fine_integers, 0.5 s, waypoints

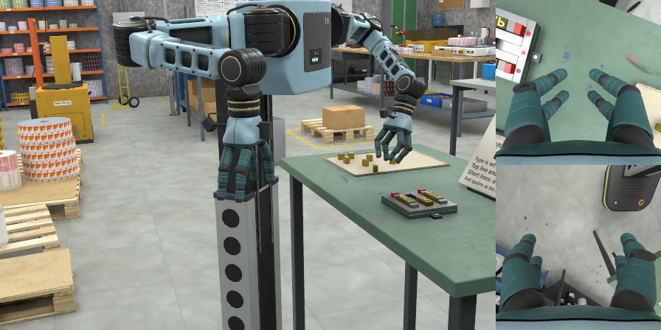R 150 -481 1071, 0 0 -100, 0 100 0, 112, tips 19 -66 131, 19 66 131, -19 66 131, -19 -66 131. L 239 263 958, -19 -37 -91, -88 48 -1, 29, tips 19 22 131, 19 -23 131, -19 -22 131, -19 22 131. Base. Camera 627 -1361 1369, -46 85 -25, 88 46 -4
15033,-48116,107079,-5,-31401,-7,11170,1858,-6592,13113,1857,6576,13119,-1857,6574,13120,-1857,-6577,13119,23906,26285,95804,14123,-23755,3182,2885,1854,2226,13124,1857,-2279,13074,-1857,-2201,13105,-1857,2234,13109,0,0,0

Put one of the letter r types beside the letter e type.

15010,-48092,107096,-3,-31405,15,11170,1858,-6583,13116,1857,6567,13123,-1857,6567,13122,-1857,-6567,13122,14135,40469,93898,4062,-26810,922,2886,1854,2224,13121,1857,-2286,13070,-1857,-2232,13112,-1857,2262,13117,-8,-5,1
